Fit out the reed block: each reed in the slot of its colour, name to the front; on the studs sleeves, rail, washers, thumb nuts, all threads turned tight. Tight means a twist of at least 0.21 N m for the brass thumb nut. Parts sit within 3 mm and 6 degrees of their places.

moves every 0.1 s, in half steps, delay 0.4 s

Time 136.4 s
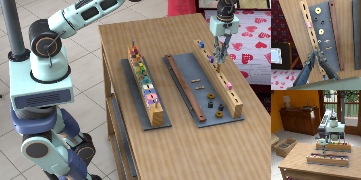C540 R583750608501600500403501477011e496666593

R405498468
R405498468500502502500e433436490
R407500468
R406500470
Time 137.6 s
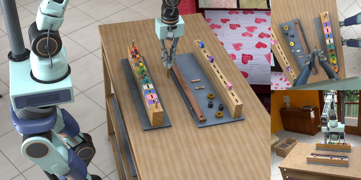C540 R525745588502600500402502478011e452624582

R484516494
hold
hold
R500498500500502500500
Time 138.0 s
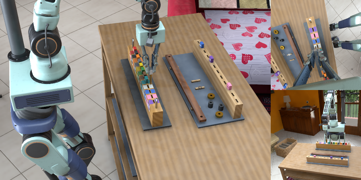C540 R511749583502600500402502478011e444621579

hold
R500500500
hold
R500502502
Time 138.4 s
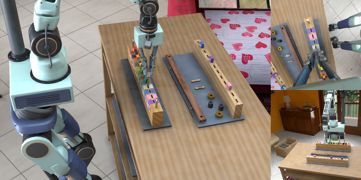C540 R510749583501600500402501479011e444621579

R500504502
R500510500
R500518500
R500534500
R500550500
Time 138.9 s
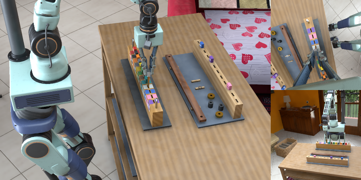C540 R510750583501600500402501479011e445621579

R500554500
R500548500
R500528500
hold
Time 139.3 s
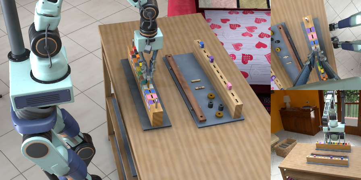C540 R510756583501600500402501479011e448622580

hold
R500500500500500500519
hold
hold
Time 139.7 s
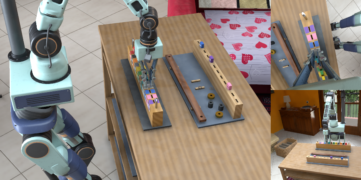C540 R511764583501600500402501479011e455625581

hold
R500496500
R500482500
R503466503
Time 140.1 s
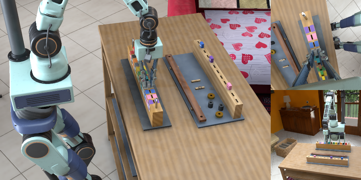C540 R511764583501600500402501479030e455625581

R518450520
R535442541502498500500
R553458561502498501500
R564478572502500501500
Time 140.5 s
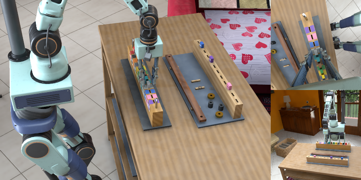C540 R511760583501600500402501479030e452624581

R572494581504500501500e549526537
R570498581
R570500581504498501500
R570500581
